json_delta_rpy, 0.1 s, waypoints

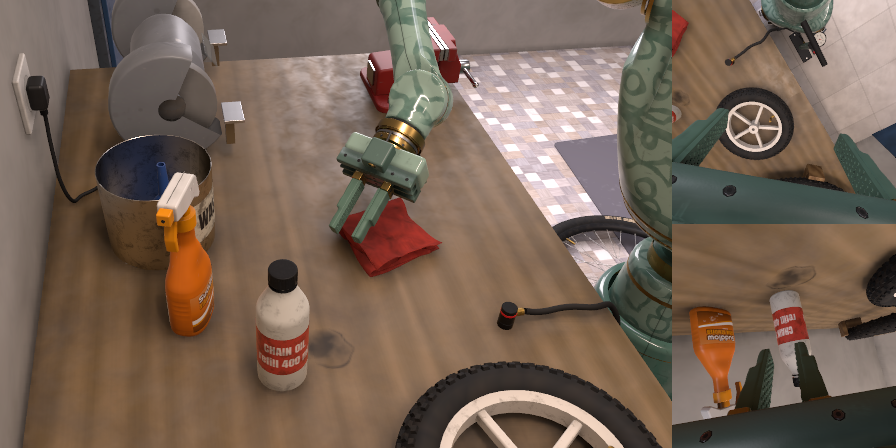R 501 -401 128, 86 1 -50, -1 100 0, 23. L 411 -4 432, 0 0 -100, 0 100 0, 110. Camera 1119 -65 723, -66 -38 -64, -54 84 5

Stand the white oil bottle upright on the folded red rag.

{"right": {"position": {"x": 49.4, "y": 3.1, "z": -13.5}, "rotation": {"roll": -0.1, "pitch": -0.2, "yaw": -0.2}, "grip": 0.76}, "left": {"position": {"x": 0.3, "y": -0.1, "z": -0.1}}}
